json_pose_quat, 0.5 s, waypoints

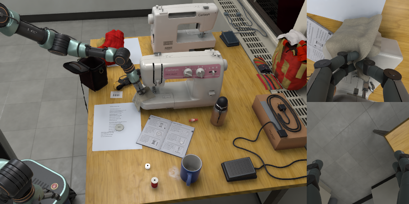R 656 -238 1123, 0 0 -100, 0 100 0, 126, tips 0 -75 146, 12 74 147, -12 74 147. L 573 567 941, 41 11 -90, -61 77 -18, 0, tips 0 5 143, 12 -6 144, -12 -6 145. Camera 1112 -395 1984, -31 63 -72, 89 46 2
{"right": {"position": [0.656, -0.238, 1.123], "rotation": [0.001, 0.000, -1.000, 0.000], "gripper": 0.126, "thumb": [0.000, -0.075, 0.146], "index": [0.012, 0.074, 0.147], "middle": [-0.012, 0.074, 0.147]}, "left": {"position": [0.573, 0.567, 0.941], "rotation": [0.219, -0.335, 0.916, -0.020], "gripper": 0.000, "thumb": [0.000, 0.005, 0.143], "index": [0.012, -0.006, 0.144], "middle": [-0.012, -0.006, 0.145]}}

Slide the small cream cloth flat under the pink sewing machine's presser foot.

{"right": {"position": [0.656, -0.237, 1.123]}, "left": {"position": [0.571, 0.568, 0.934], "rotation": [0.216, -0.336, 0.916, -0.017], "gripper": 0.014, "thumb": [0.000, 0.014, 0.146], "index": [0.012, -0.024, 0.147], "middle": [-0.012, -0.011, 0.147]}}
